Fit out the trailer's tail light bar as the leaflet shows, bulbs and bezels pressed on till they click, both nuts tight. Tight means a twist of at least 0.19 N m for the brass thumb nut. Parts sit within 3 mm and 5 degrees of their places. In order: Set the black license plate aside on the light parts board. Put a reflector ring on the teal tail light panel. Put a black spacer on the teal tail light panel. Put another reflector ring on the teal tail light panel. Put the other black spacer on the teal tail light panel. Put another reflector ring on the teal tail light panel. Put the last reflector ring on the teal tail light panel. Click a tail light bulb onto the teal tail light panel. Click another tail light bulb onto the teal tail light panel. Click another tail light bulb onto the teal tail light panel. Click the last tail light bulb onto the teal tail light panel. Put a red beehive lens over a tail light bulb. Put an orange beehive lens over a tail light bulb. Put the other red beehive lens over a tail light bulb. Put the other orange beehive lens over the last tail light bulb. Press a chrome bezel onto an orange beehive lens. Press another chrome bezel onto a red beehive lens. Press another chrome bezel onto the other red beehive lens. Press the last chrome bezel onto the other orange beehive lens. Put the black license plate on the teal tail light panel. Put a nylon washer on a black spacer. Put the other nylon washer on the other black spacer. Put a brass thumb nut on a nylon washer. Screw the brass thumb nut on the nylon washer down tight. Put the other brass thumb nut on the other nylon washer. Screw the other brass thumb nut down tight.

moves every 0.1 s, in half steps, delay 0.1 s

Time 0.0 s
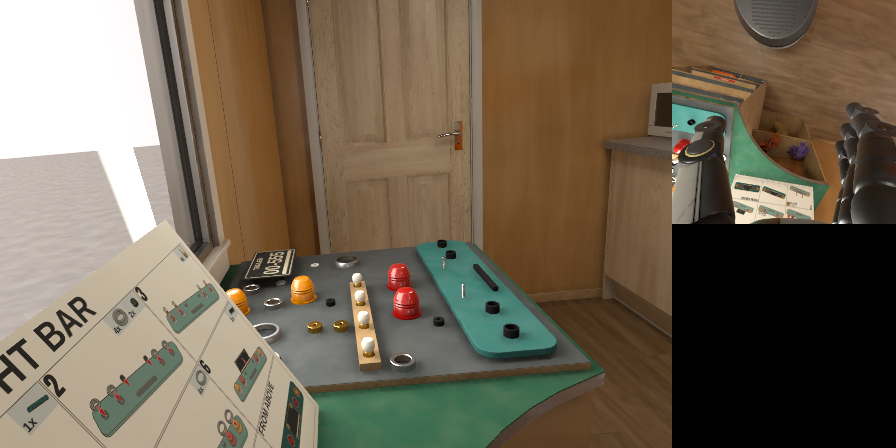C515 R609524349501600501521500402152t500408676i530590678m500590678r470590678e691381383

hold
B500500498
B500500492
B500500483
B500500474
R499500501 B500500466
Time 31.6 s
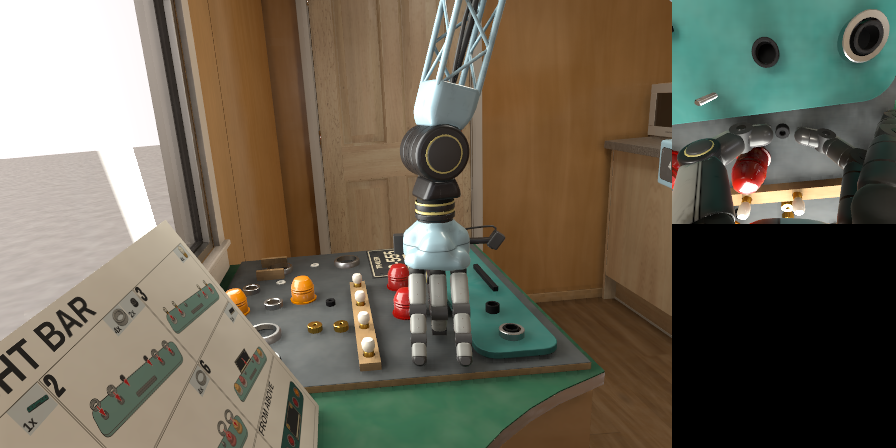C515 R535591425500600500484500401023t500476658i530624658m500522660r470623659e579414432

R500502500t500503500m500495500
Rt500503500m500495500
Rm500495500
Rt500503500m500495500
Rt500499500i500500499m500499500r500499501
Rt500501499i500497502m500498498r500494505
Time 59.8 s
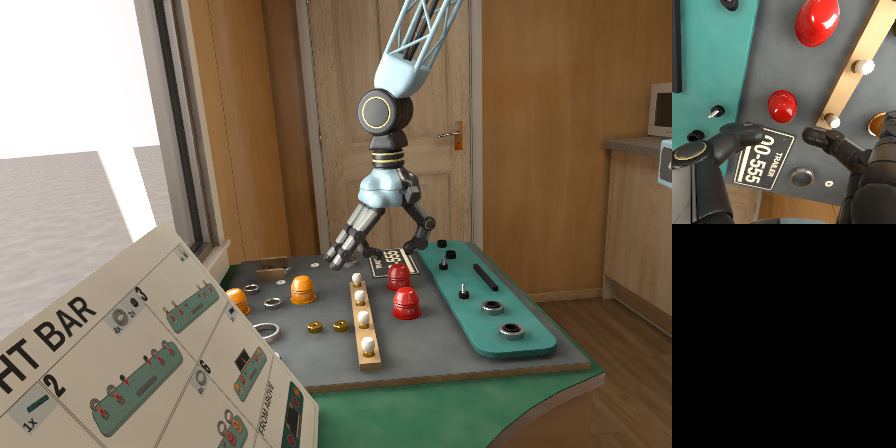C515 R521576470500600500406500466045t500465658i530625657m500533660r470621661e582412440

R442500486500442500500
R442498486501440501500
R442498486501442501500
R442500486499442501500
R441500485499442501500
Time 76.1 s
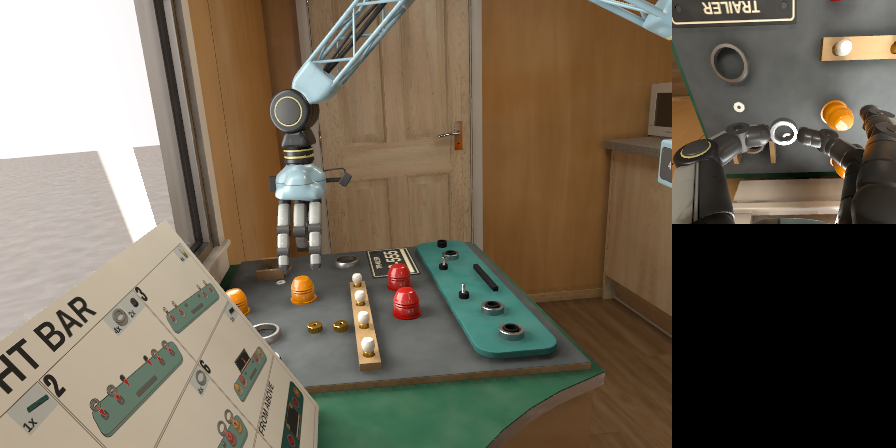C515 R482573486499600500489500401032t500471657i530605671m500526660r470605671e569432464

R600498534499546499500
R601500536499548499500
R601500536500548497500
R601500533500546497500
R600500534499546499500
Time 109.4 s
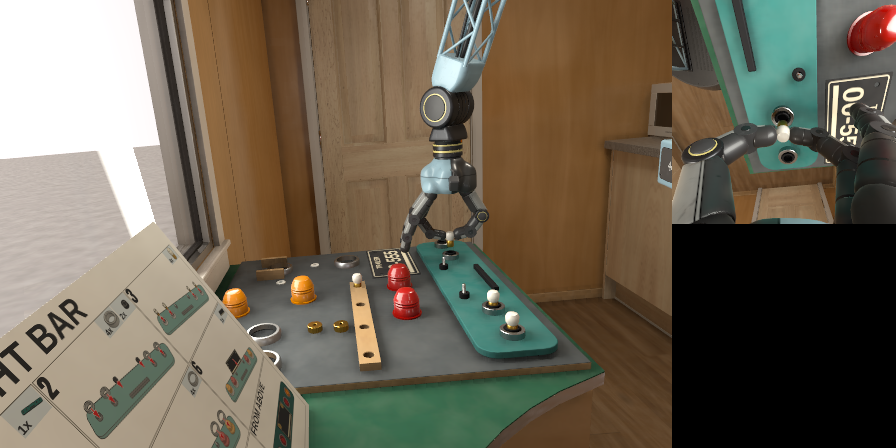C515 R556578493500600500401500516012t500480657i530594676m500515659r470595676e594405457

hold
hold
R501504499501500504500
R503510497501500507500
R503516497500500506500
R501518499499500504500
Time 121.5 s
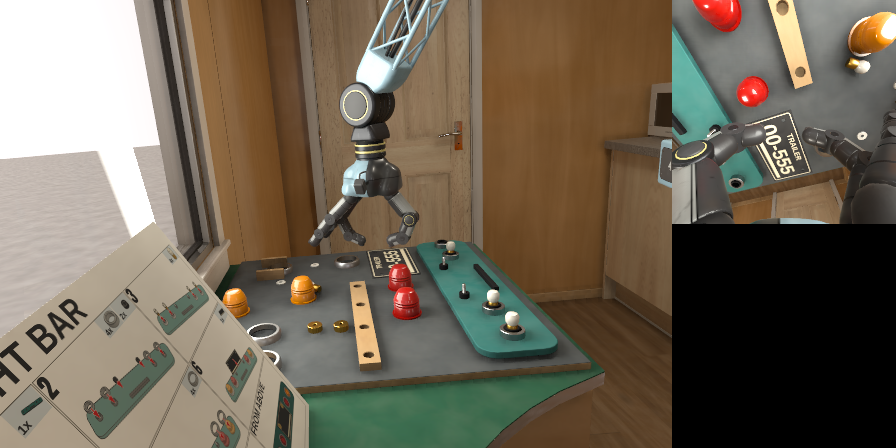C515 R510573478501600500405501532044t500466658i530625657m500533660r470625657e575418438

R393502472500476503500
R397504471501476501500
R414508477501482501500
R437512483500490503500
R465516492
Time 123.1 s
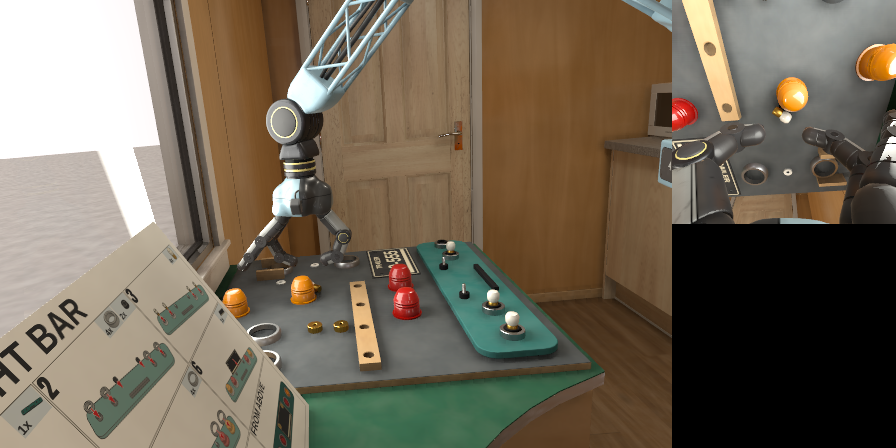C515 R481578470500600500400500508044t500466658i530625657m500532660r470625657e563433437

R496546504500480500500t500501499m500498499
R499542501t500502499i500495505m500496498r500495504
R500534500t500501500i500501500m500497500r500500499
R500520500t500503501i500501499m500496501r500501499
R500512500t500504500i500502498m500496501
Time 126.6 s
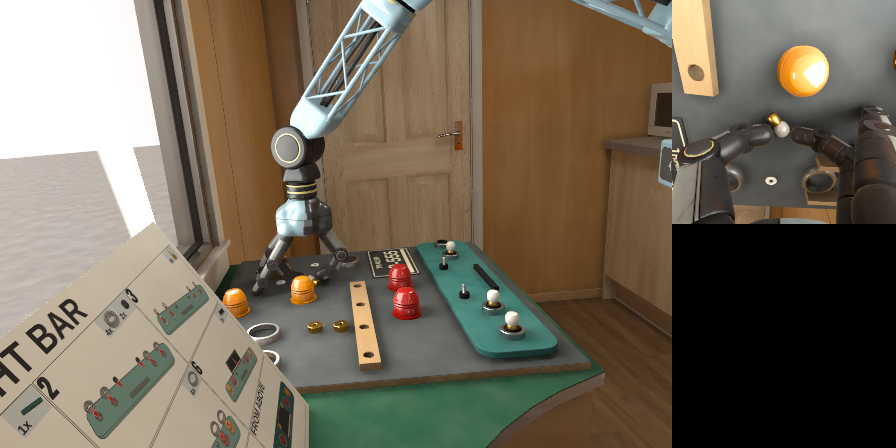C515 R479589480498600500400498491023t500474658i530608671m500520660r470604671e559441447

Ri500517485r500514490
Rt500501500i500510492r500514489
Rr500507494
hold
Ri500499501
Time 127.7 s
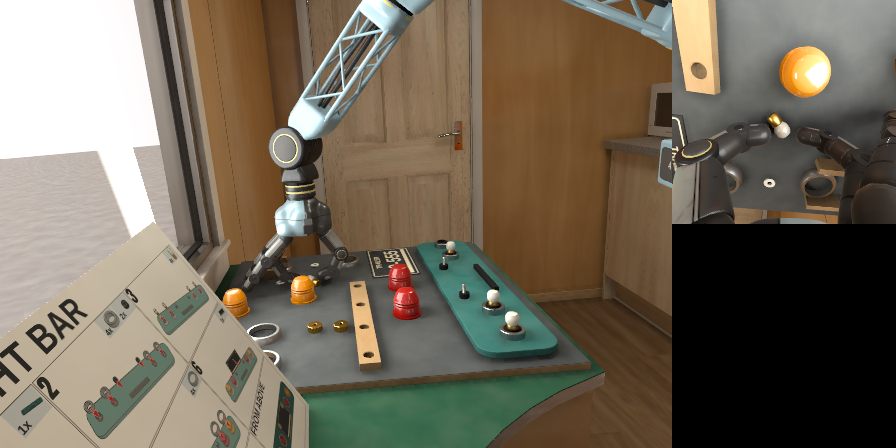C515 R479590480500600496401500487031t500472658i530624657m500526660r470624657e559442450

R501498501476476498500e504520562
R501500501475474500500
R501502501473474498500
R499500501473474498500
R499500501475474497500
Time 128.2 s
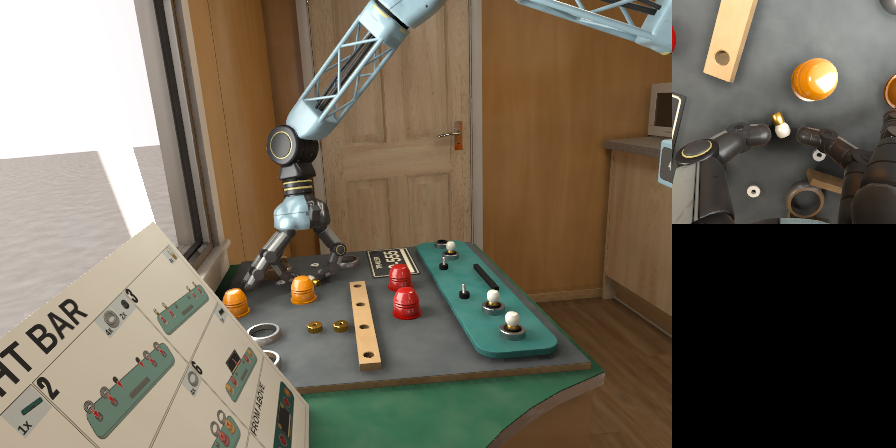C515 R480589479505597476406497465031t500472658i530624657m500526660r470624657e560448466

R500500500473474495500
R500504500475474494500
R500504503475474494500
R500502500475474491500
R500502500476472490500
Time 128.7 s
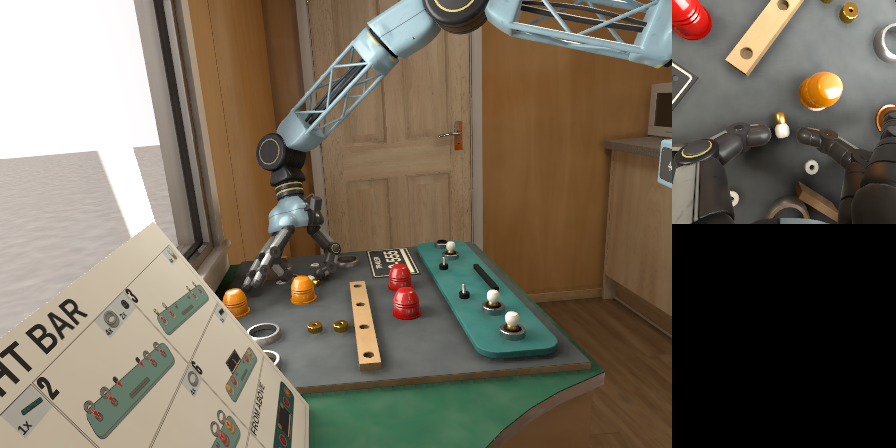C515 R480589479518589458417490445031t500472658i530624657m500526660r470624657e558462478

R500504500478472488500
R501504499478474488500
R503502500480476488500
R503500500483478488500
R501500499490486493500
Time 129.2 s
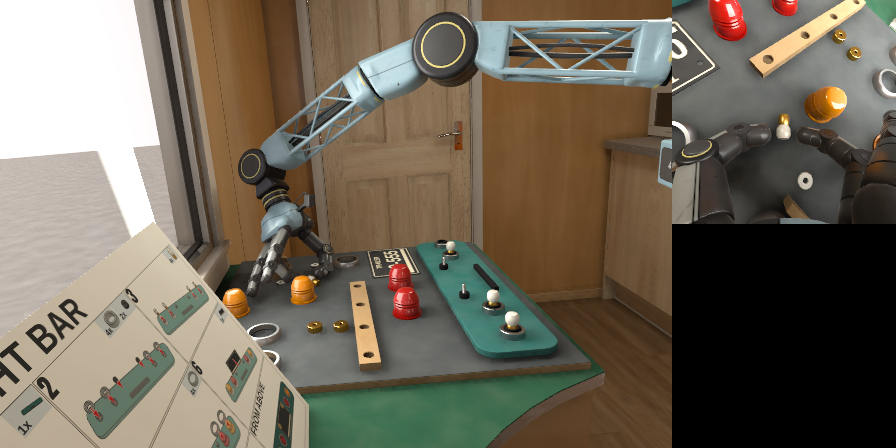C515 R480589479537577448432485429031t500472658i530624657m500526660r470624657e554485481

hold
R501498499
hold
hold
hold
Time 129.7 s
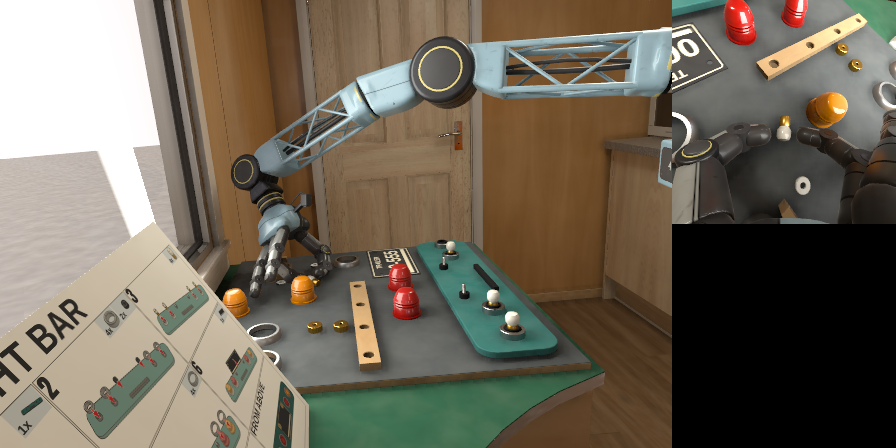C515 R480589478542574447436484425031t500472658i530624657m500526660r470624657e552493481

R500502494
R502504490t500502500m500498500
R502504490t500505500m500495500
R501504496m500495500
Rt500504500m500495500
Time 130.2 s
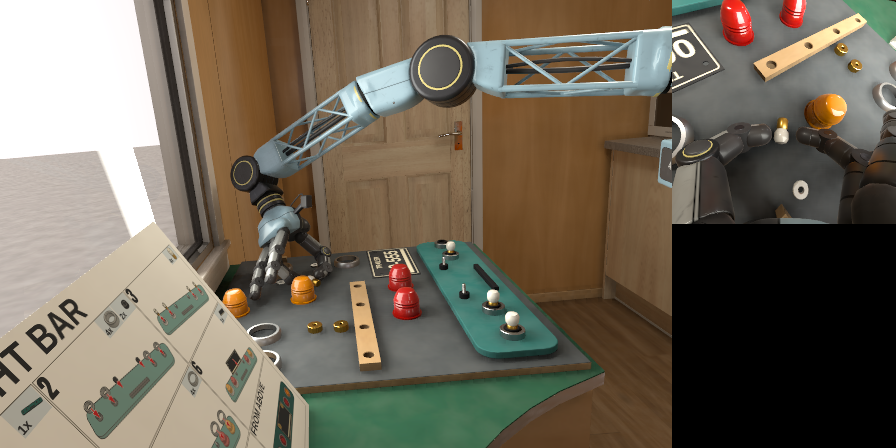C515 R481589477543574447435484425028t500473658i530624657m500524660r470624657e552492480

Rt500503500m500495500
Rt500503500m500495500
Rt500503500m500495500
Rt500504500m500495500
Rt500504500m500495500
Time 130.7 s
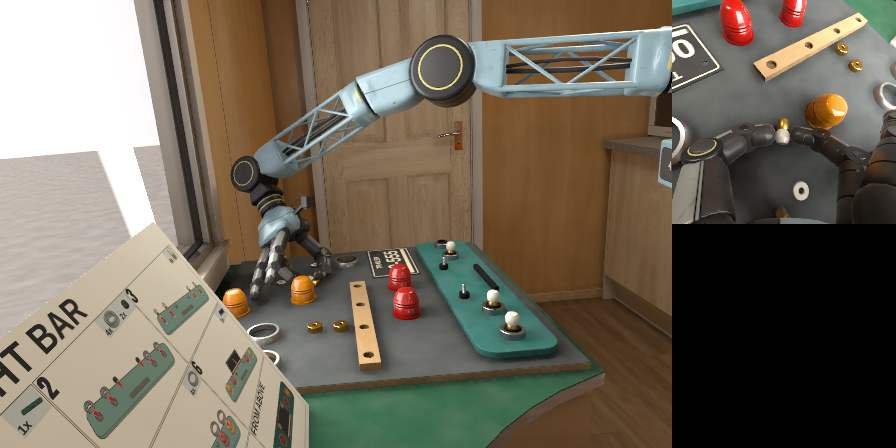C515 R481589477543574447435484425016t500478658i530624657m500517660r470624657e552492480

Rt500500499m500498498r500499501
Rt500501498i500494505m500495496r500495505
Ri500493506r500493506
Rt500503499i500492506m500495498r500493506
Rt500502500i500492506m500497499r500493506
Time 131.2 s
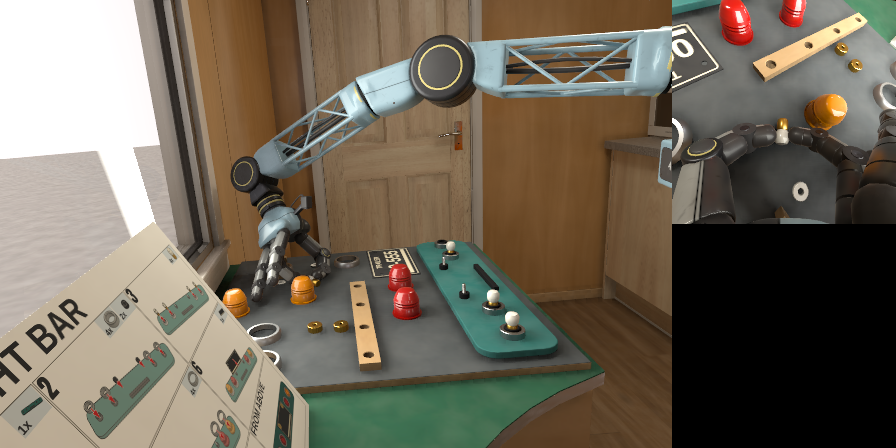C515 R481590477543574447435484425013t500479657i530620661m500515659r470621660e552492480

Ri500492506r500494505
Rr500496503
R500494500r500501499
R500488500503504503500
R500480500506506506500i500498501m500496499r500504497
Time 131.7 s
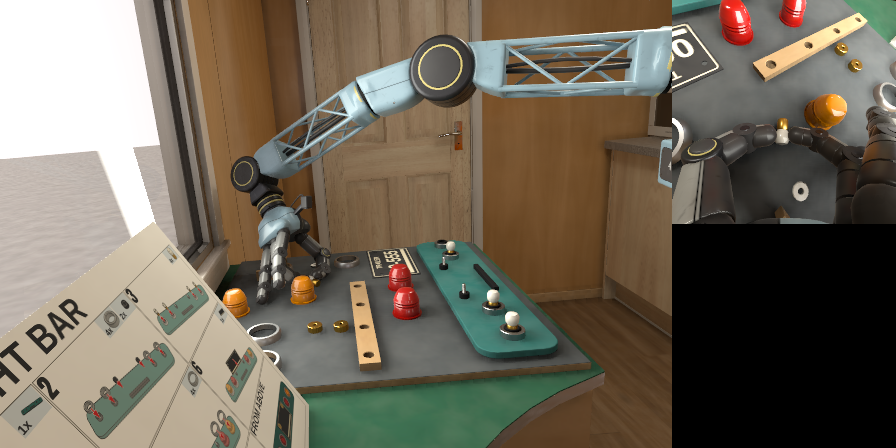C515 R481589477543574447435484425013t500479658i530611668m500515660r470612667e552492480

R501474501510510510500i500499500
R501476501515516516500i500499500
R503476500519520520500
R503480500524522522500m500496498
R501486499526522522500t500503499i500498501m500495498r500500499
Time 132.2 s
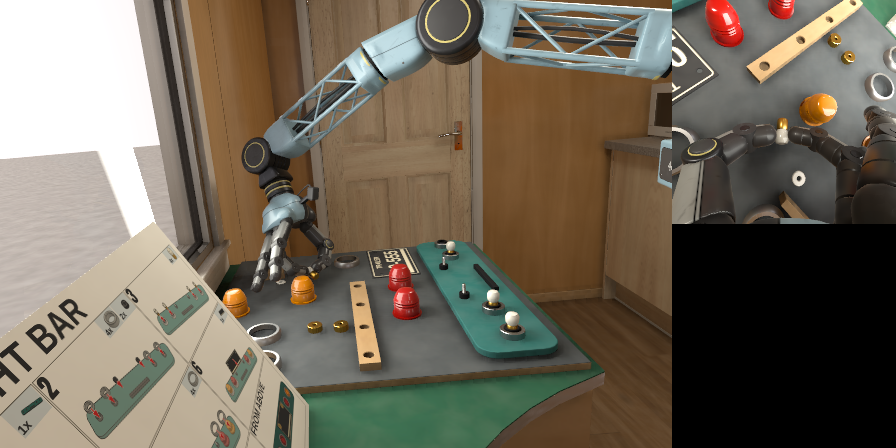C515 R481584477528583451429484432013t500479658i530609669m500515660r470614666e557469481

R501490499526522522500i500497502m500494497r500499500
R501490499527522519500t500504499i500495503r500499501
R503494500527522519500i500495503r500501499
R501498499528520518500i500495503r500502498
R500498497529520516500
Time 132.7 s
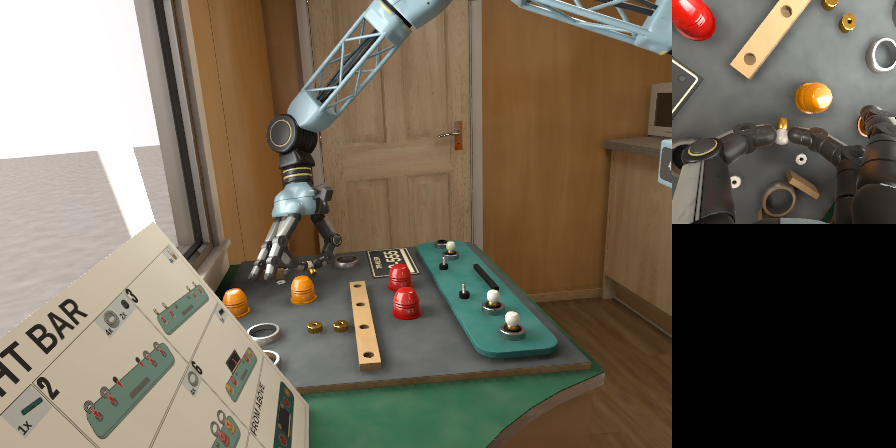C515 R480582477504595469419485444012t500479658i530604671m500514660r470610669e565444473

R500500497529522516500
R500502497531522515500
R501502499531522515500
R500500494531520512500
R500500494531520512500e492484399
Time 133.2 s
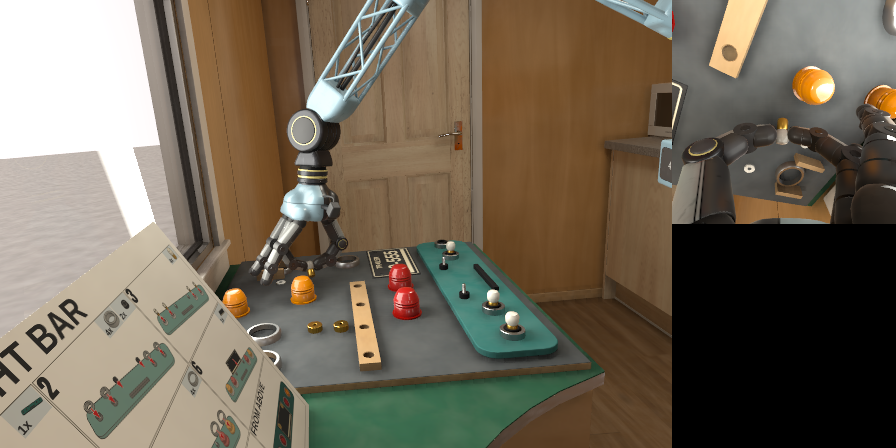C515 R480583478486599496411486457012t500479658i530601673m500514660r470606672e567431456

R499502496531520509500e491494398
R500504497531520509500e486504394
R497504497531520509500e482514384
R499508496530518508500
R499510496530518505500i500499501r500505496e480542369
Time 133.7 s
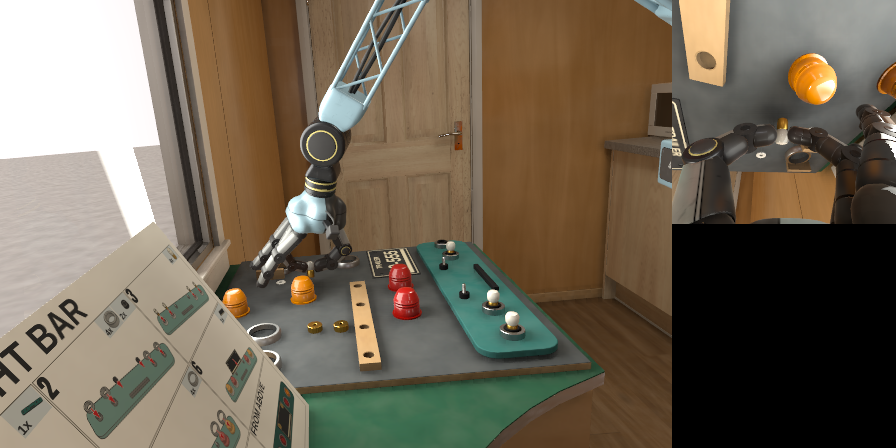C515 R480583478478594527405486472012t500479658i530601673m500514660r470605672e564431425

R499512496531520503500e481554368
R497510497532520505500e484566368
R497512497534520503500e486580364
R497512497534520503500e490590368
R497508497527514502500e493578398
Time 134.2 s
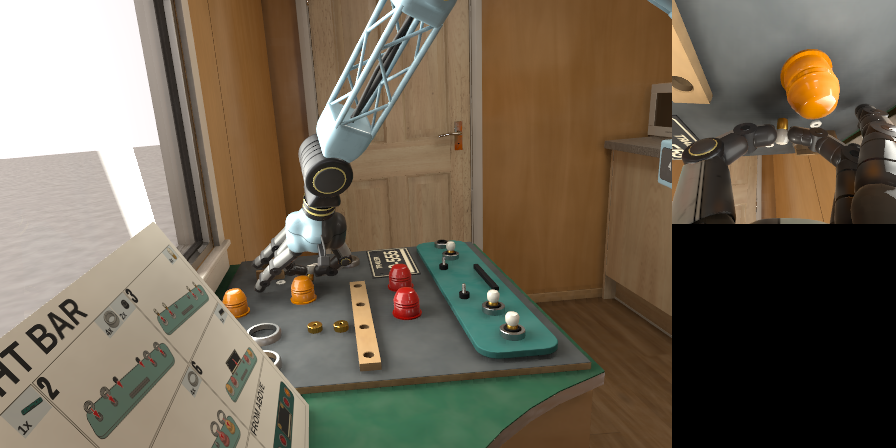C515 R480585478481584551402487484012t500479658i530600674m500514660r470605672e561443400

R497504497517508500500e498554435
R500502500510504499500
Rt500503499i500500499m500495498r500507496
Rt500502499i500502499r500507495
Ri500506497m500496498r500508494
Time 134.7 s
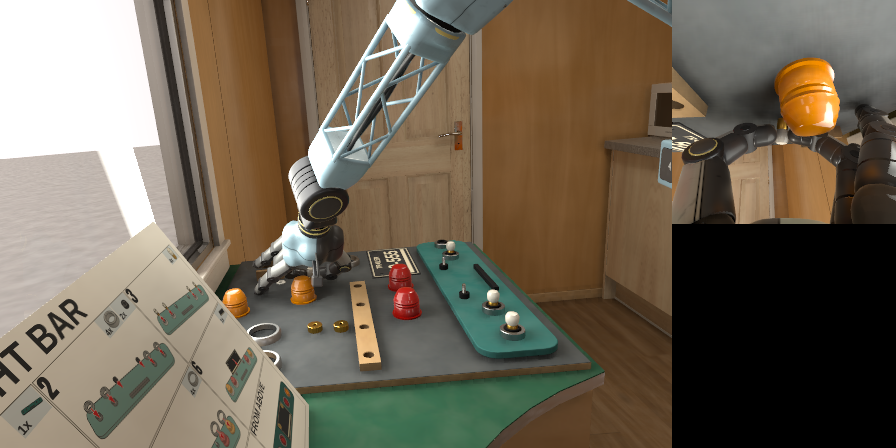C515 R480586478484576563401488490012t500479658i530600674m500515661r470608671e560455385

Ri500507496
Ri500506496r500500499
Ri500504497r500498501
hold
hold
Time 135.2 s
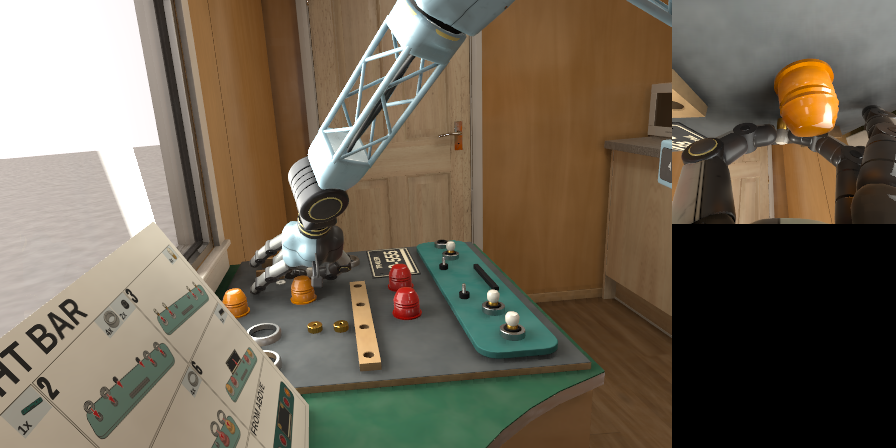C515 R480586478484576563401488490012t500479658i530608669m500515661r470611667e560455385

R500502500
R500506500499500499500i500502499
R501506501
R500504503499500499500
hold
R500502500m500497499
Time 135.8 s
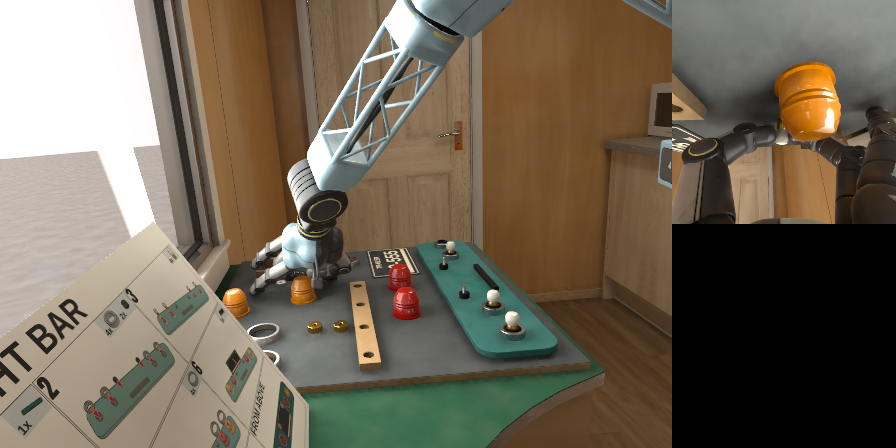C515 R480587478485577563401489490012t500479658i530611668m500515661r470610668e560455386

Rt500501500m500499500
Rt500499500m500501500
hold
Rt500498500
Rt500498500m500501500
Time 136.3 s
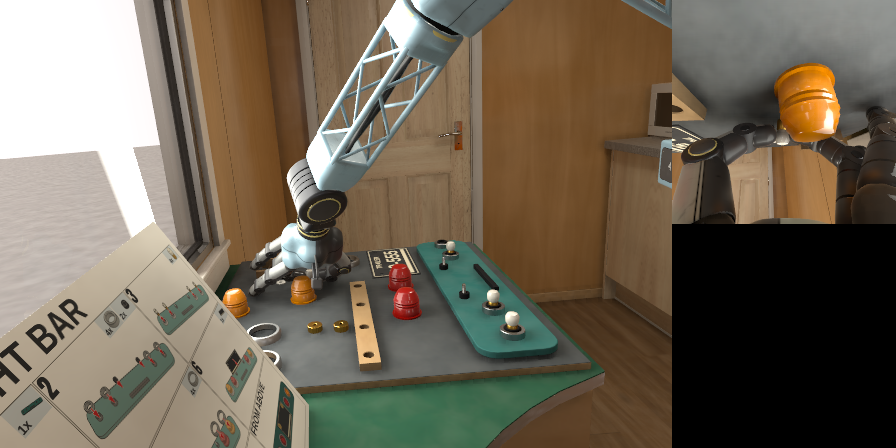C515 R479587478485577562401489490014t500478658i530611668m500516661r470610668e560455387

Rt500496500m500504500
Rt500493500i500505497m500509499r500505496
Ri500509493m500509499r500509493
Rt500497500i500510492r500511492
Ri500508493r500508494
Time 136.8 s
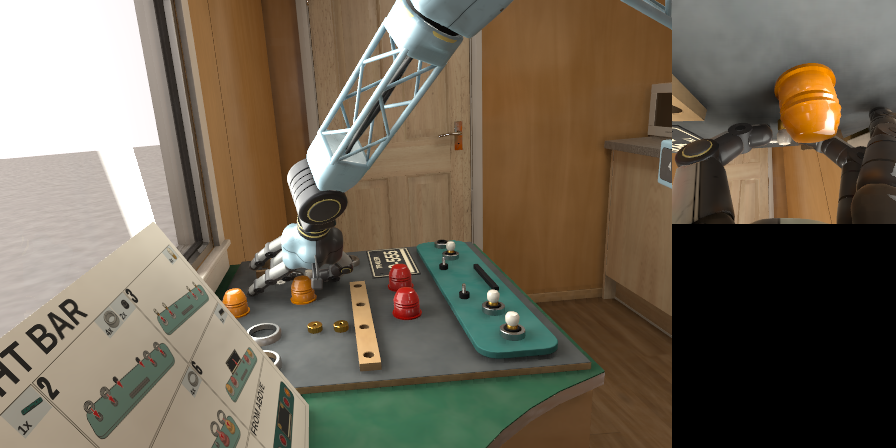C515 R480587478485577562401489490027t500473658i530615665m500523660r470614665e560455387

Ri500506495m500501500r500506496
hold
Rr500502498
Rr500501499
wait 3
R501500501499500499500
R501500501490498496500
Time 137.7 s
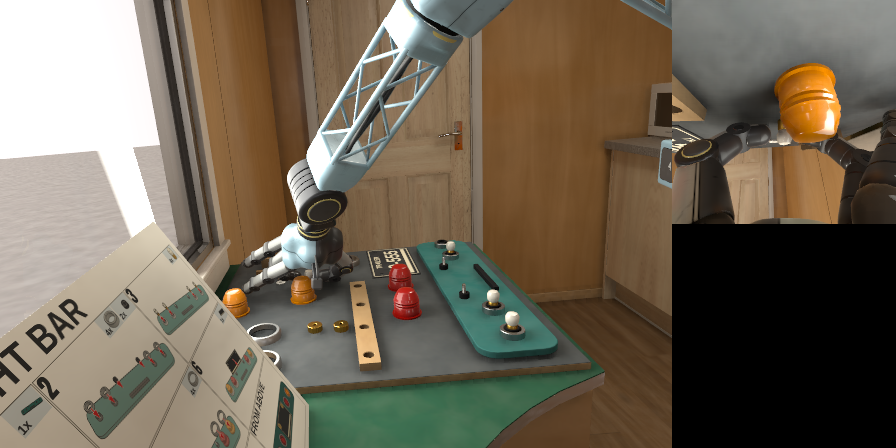C515 R479587478485577562401489490031t500472658i530624657m500526660r470624657e560455387

R500498503480498494500
R500494506472498494500i500501500
R501494504465498492500e500438622
R500492503461498491500e503446627
R500494503461498491500e505458629
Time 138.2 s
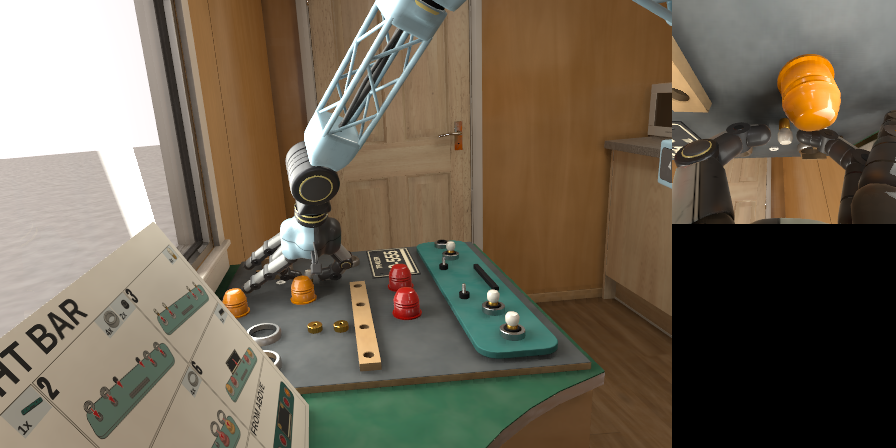C515 R480587478489587548401493490031t500472658i530625656m500526660r470625657e559444406

R500494506461498491500i500501499e506470625
R500494506461498491500e505482617
R499494504461498491500
R499496504463498494500i500502498
R500496506469500494500
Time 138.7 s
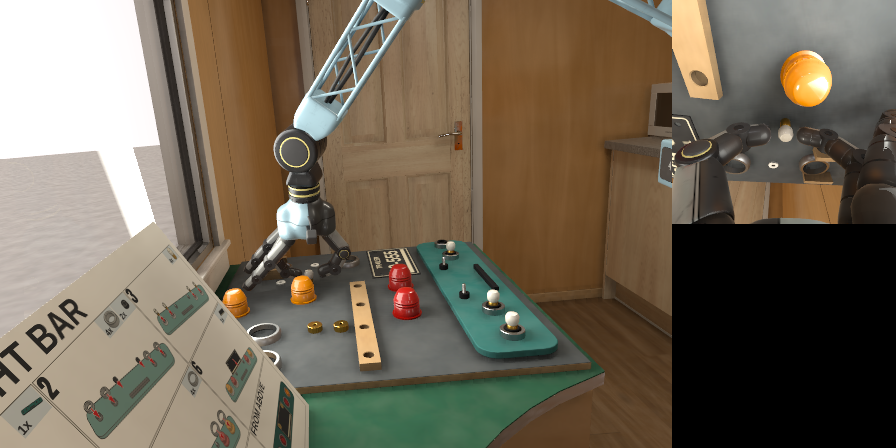C515 R480587478497599517401498489031t500472658i530623658m500526660r470625657e560438435

R500496503476500495500
hold
hold
hold
hold
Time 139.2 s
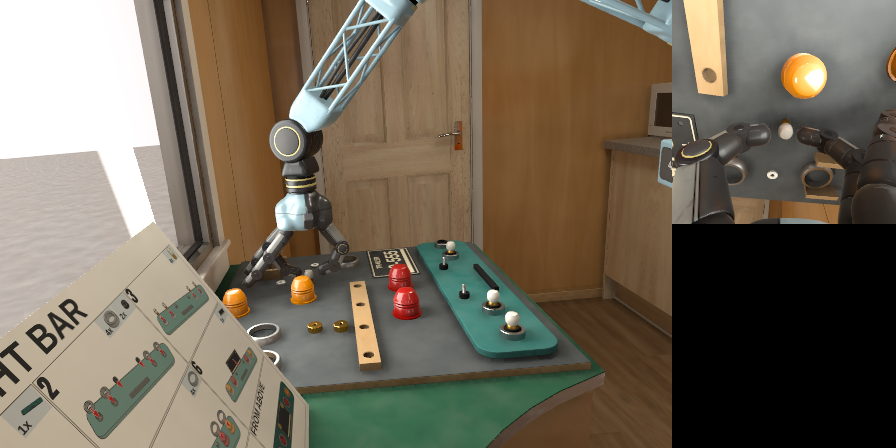C515 R480586478500600501401500489031t500472658i530623659m500526660r470625657e561439448

hold
hold
R500500500
R497502500
R494506500t500502500i500502498m500498500
R494506500t500505500m500495500
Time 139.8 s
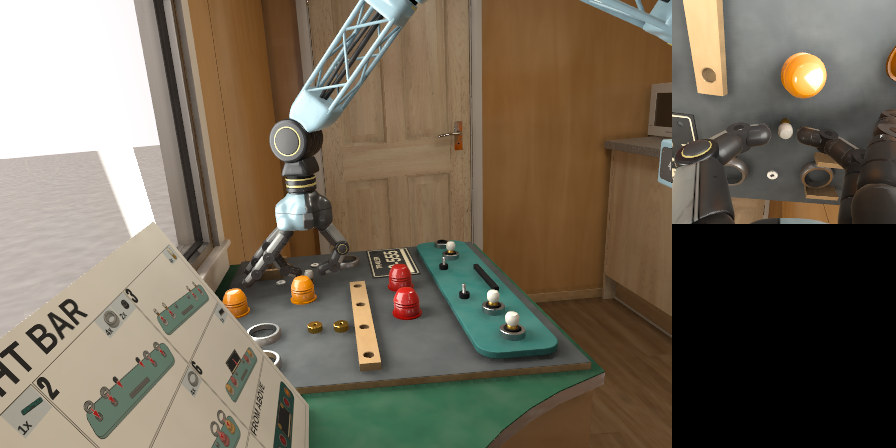C515 R480586479500600500401500489031t500472658i530623659m500526660r470625657e560439449

hold
Rt500504500m500495500
Rt500503500m500495500
Rt500503500m500495500
Rt500503500m500495500
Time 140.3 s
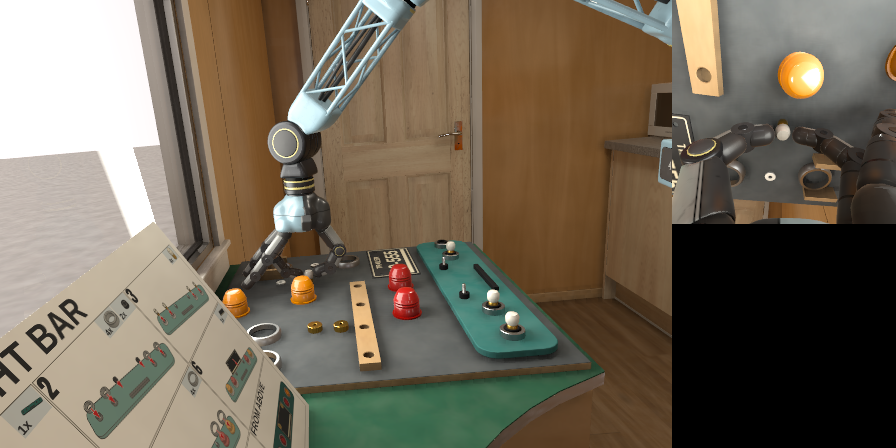C515 R479587479500600500401500489019t500477658i530622660m500519660r470625657e560440449

Rt500504500m500495500
Rt500504497i500501499m500492495r500497502
Rt500510493i500498502m500483489r500493506
Rt500515490i500494505m500476483r500493506
Rt500514492i500492506m500477486r500492506
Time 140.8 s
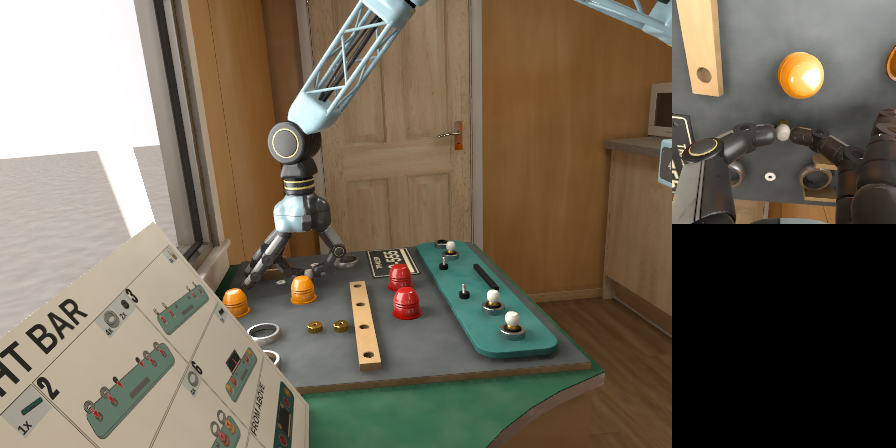C515 R479587479500600500401500489013t500480657i530620661m500516659r470620660e560440449

R500494500t500514493i500491507m500476486r500492506
R501486501i500493505r500492506
R504472501i500493505r500492505
R513460504i500496502r500492505
R534458515i500497502r500492505
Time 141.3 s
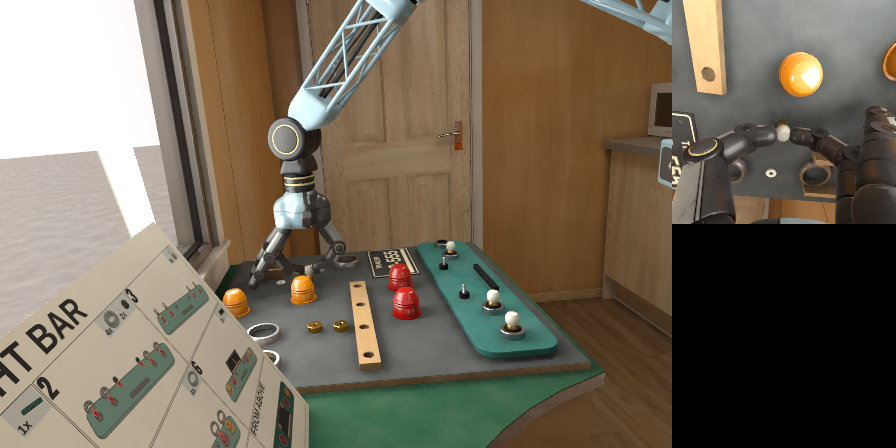C515 R480584479500600500401500489012t500480657i530610669m500515659r470610668e561438449

R559464527499500499500i500498501r500492505
R581474536i500496502r500492504
R593482541
R598492541i500496502e543454519
R597496543i500496502r500497501
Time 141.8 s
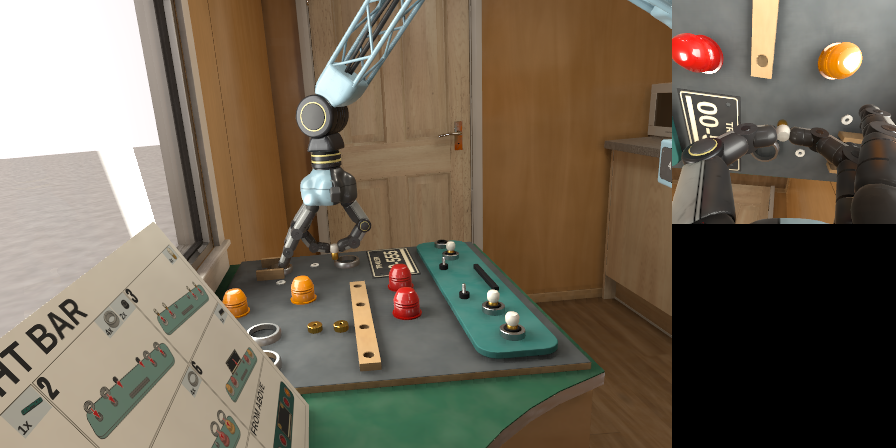C515 R496576486500600500401500489012t500480657i530604672m500515659r470598675e571425453

R597500543
R598500544i500496502
R600500543
R598500541
R597500543i500497501
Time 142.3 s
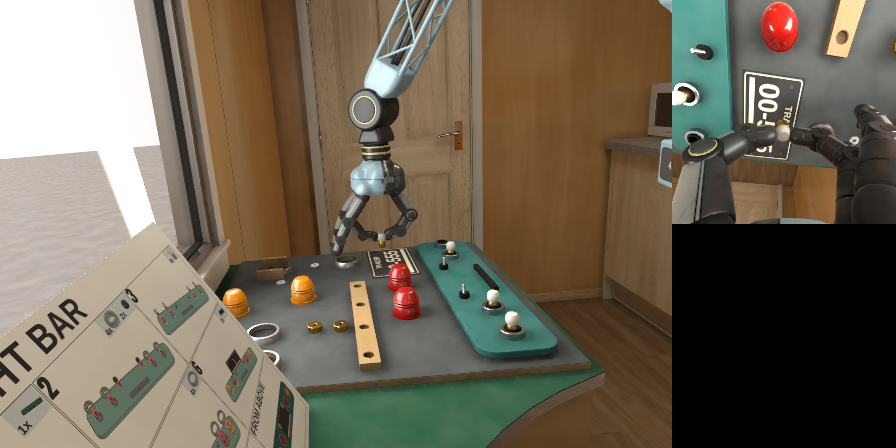C515 R522576497499600500401499489012t500480657i530599675m500515659r470595676e583415460

R598500544
R600500543
R595498541i500498501
R581500536
R562502527
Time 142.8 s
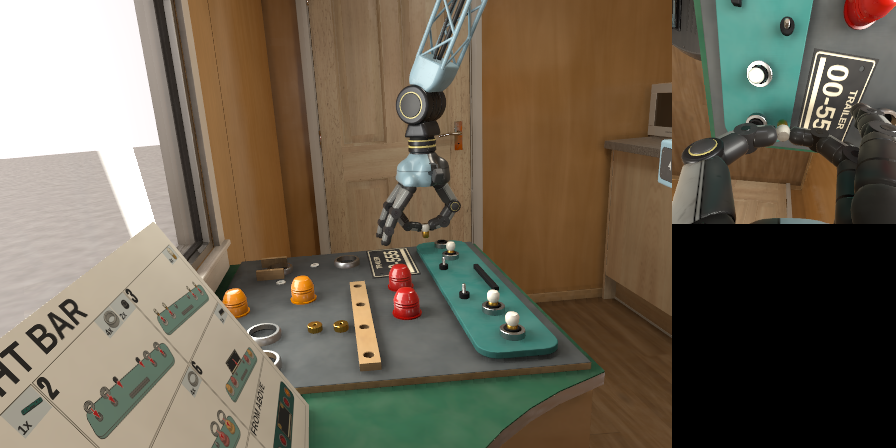C515 R547576508499600500401499489012t500480657i530596676m500515659r470595676e595408470

R534508515
R511512506501502499500
R500510500
hold
R500500500
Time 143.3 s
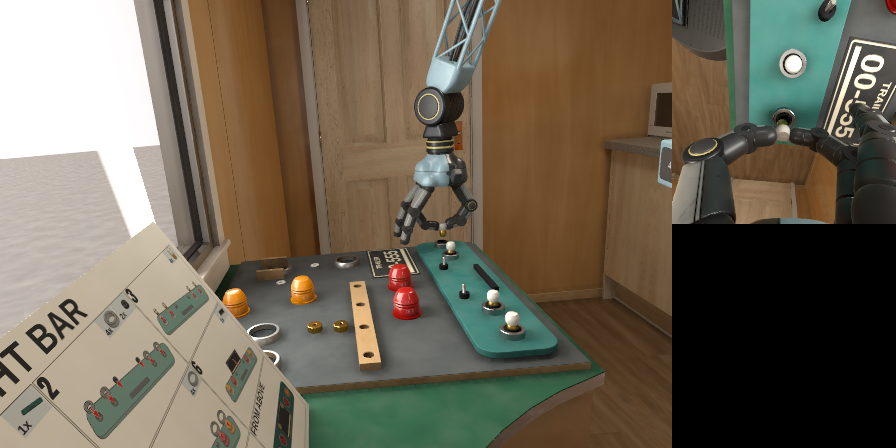C515 R556578512500600500401500490012t500480657i530594677m500515659r470595676e598407473

hold
hold
hold
R500504500500500503500
R499508501497500506500
R500516503
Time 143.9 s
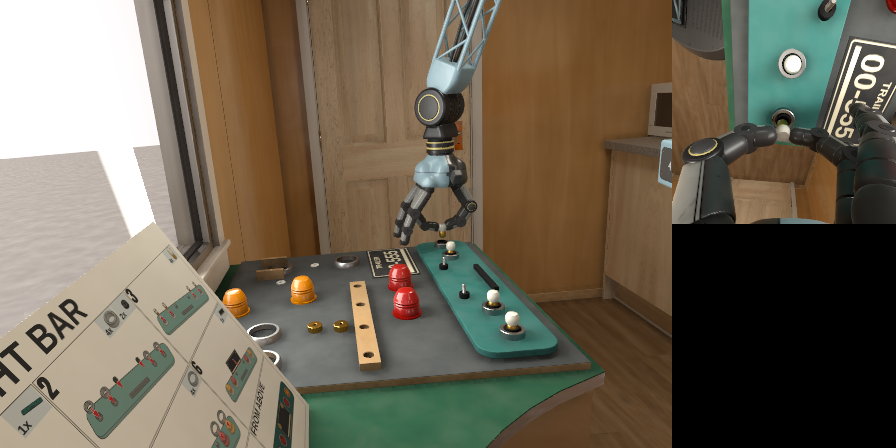C515 R556578512499600500401499490012t500480657i530594677m500515659r470595676e598408474

R503520503499500504500
R500518500
R500514500
R500514500
R500516500
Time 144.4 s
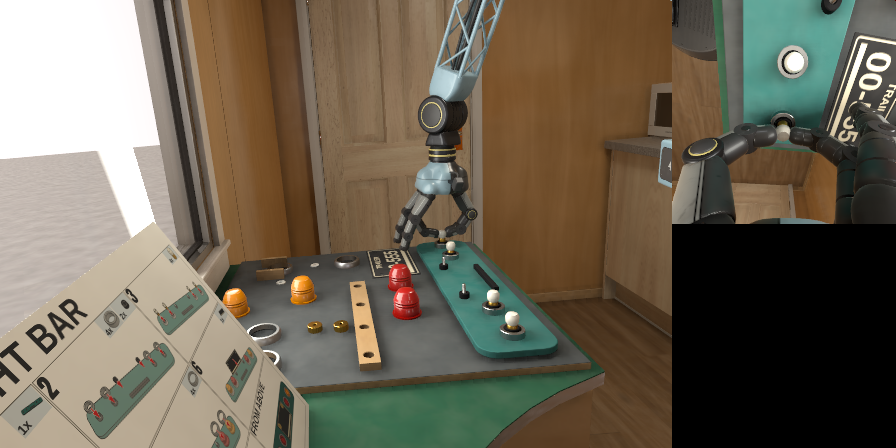C515 R556583512496600499401496490012t500480657i530594677m500515659r470595676e598410478

R501516499
R501520499
hold
hold
R500508500
R501500499
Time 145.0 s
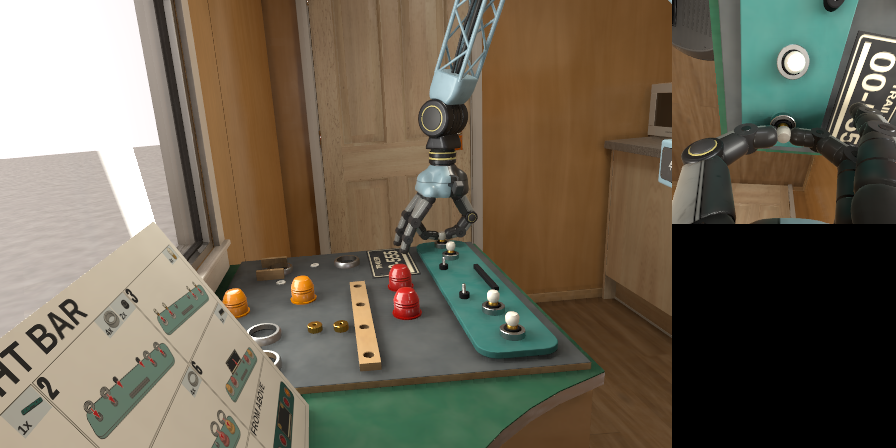C515 R556584512496600499401496490011t500481655i530594677m500515657r470595676e597411479

R501494499
R501490499
hold
hold
R500494500t500515491m500476484
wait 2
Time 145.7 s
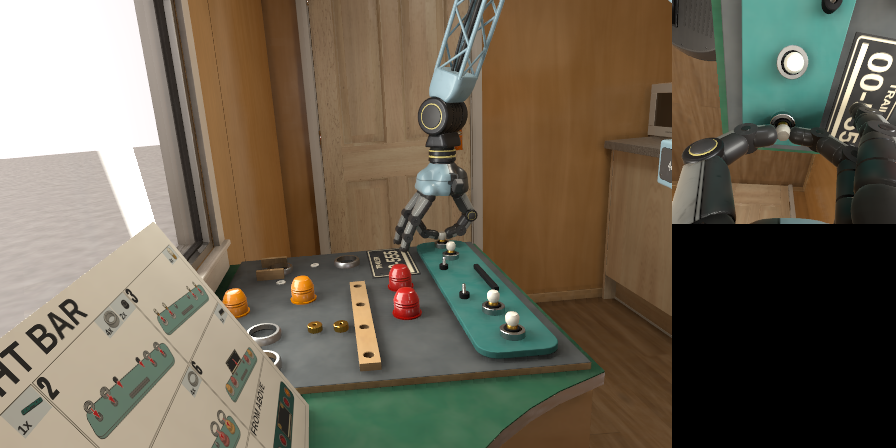C515 R556583512496600499401496490012t500480657i530594677m500515659r470595676e598410479

R500496500t500508496m500487493
Rt500499500m500499500
R500498500m500500501
Rm500500499
R501492499501500496500t500500499m500500499
R500482497503500492500t500499499m500501499
R493470487503506494500t500495500i500502499m500504499r500502499
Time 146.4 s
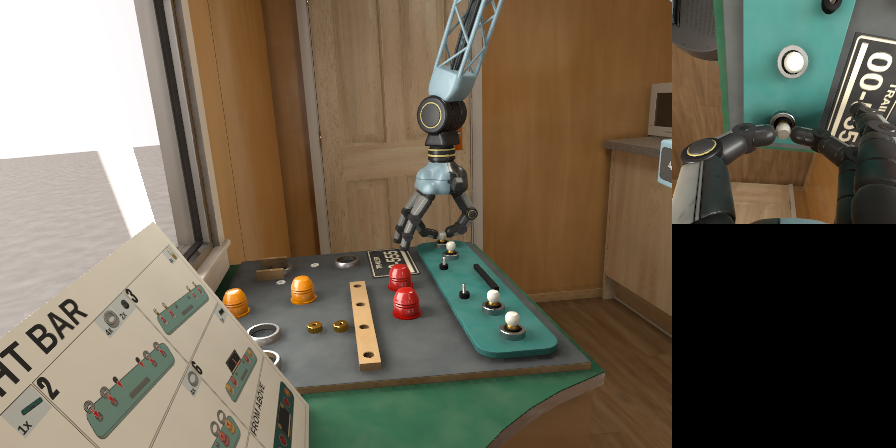C515 R556581512498600499401498490016t500478657i530594677m500517660r470595676e598410478

R482464476501516499500t500498500i500514493m500503500r500513493
R467470454500528500500t500496500i500517491m500505500r500517491
R450484431499536499500t500494501i500517490m500507501r500516490e469496427
R441494415499542499500t500491502i500514490m500510501r500515490
R438496410500546500500t500489501i500512491m500511500r500513490
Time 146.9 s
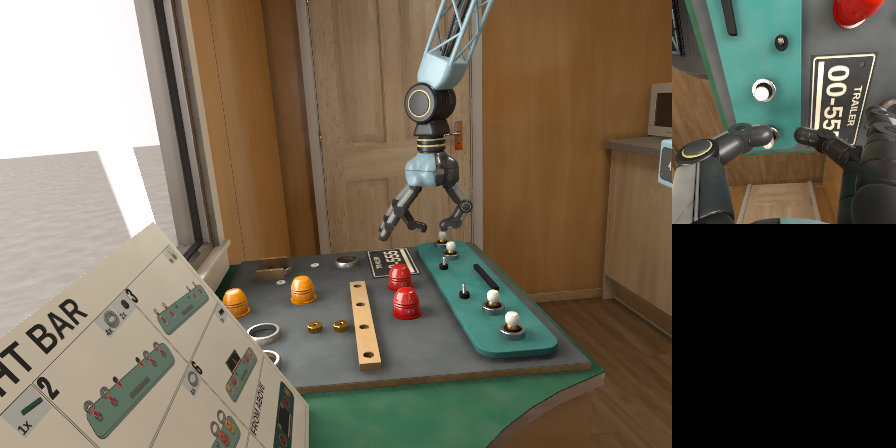C515 R548575501500600500401500512028t500473657i530612667m500524660r470612667e595406464

R438498410500546500500t500490503i500510491m500510502
R435500410500546500500m500507502r500506495
R435504410499546499500t500497502i500503497
R439504414500544500500i500503497
R449506427499532501500i500503497
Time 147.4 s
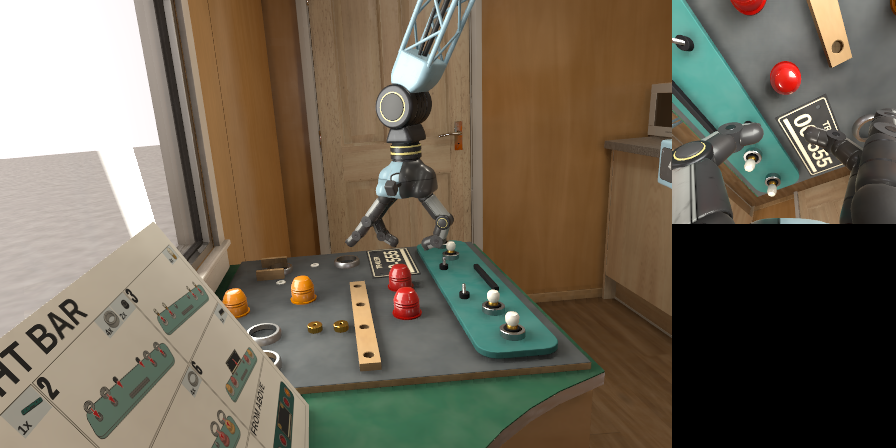C515 R529575475500600500417500556050t500462660i530620661m500536662r470625657e583410438

R463510444499518501500i500503497
R481514471i500503497
R495516491i500506494
R500512500
hold
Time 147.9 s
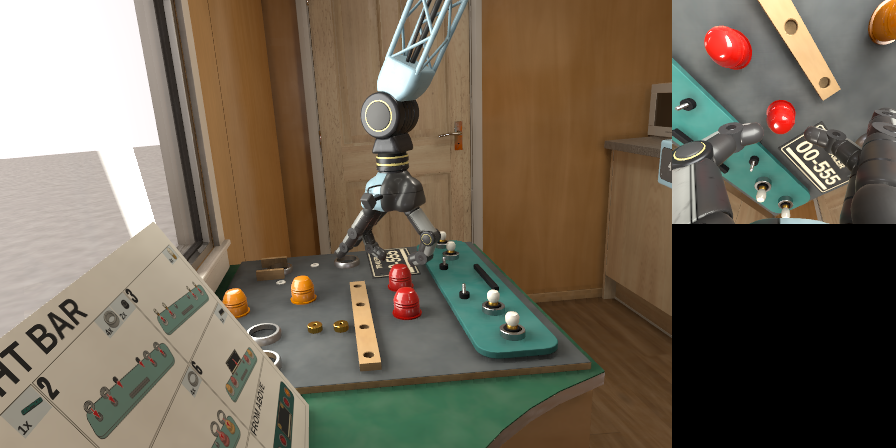C515 R524578467500600500422500563050t500462661i530618663m500536662r470625657e580413433

R500500500
hold
hold
R501510499500494500500
R504520496500486500500
R504534496500486500500
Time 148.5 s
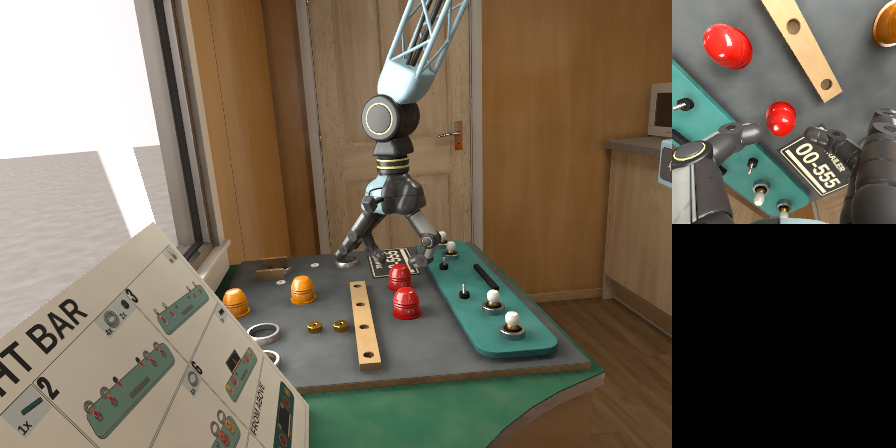C515 R525580467500600500420500560050t500462661i530619662m500536662r470625657e579413433

R503540497500492500500
R501540499
R501532499t500501497m500498498
R500520500t500505497m500495498
R500510500t500508498m500492498
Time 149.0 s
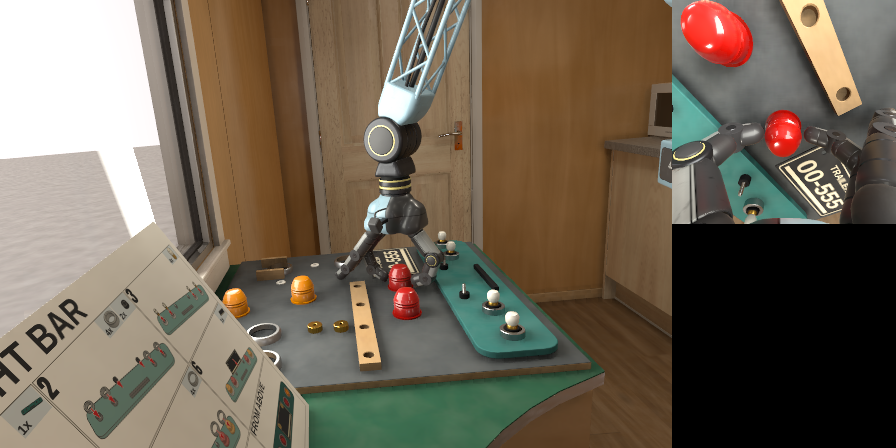C515 R525589466500600500417500556049t500463659i530619662m500535661r470625657e575419436

Rt500510499m500490499
R500500500m500495500
Rt500497500i500505496m500496498r500498501
Rt500499499i500501499m500491495r500493506
Rt500502499i500497503m500487494r500493506
